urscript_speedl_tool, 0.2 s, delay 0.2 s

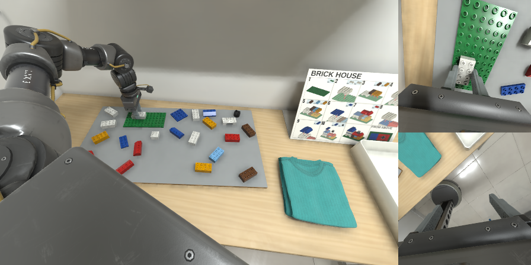R 490 299 -73, 0 100 0, 85 0 -53, 110. L -295 596 599, 0 100 0, -1 0 -100, 30. Base. Head 32 51. Camera 635, 0 78 63, 100 0 0

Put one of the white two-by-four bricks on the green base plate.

speedl(in_tool([0.000, 0.000, 0.000, 0.00, 0.00, 0.00]), a=5) # right
rq_move(0) # right
speedl(in_tool([0.000, 0.000, 0.000, 0.00, 0.00, 0.00]), a=5) # left
rq_move(157) # left
set_base([0.000, 0.000, 0.00])
set_head([0.00, 0.00])
